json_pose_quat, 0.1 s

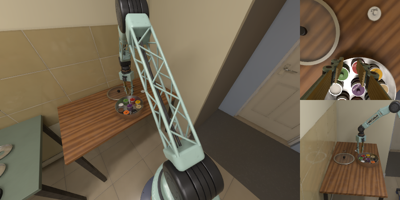R 874 -218 116, 0 0 -100, -83 -56 0, 44. Base. Camera 46 157 769, 59 -47 -65, -62 -78 0
{"arm": {"position": [0.874, -0.218, 0.116], "rotation": [0.001, -0.882, 0.470, 0.001], "gripper": 0.044}, "base": [0.000, 0.000, 0.000]}

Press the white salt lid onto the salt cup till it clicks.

{"arm": {"position": [0.886, -0.270, 0.118], "rotation": [0.000, -0.882, 0.471, 0.000]}}
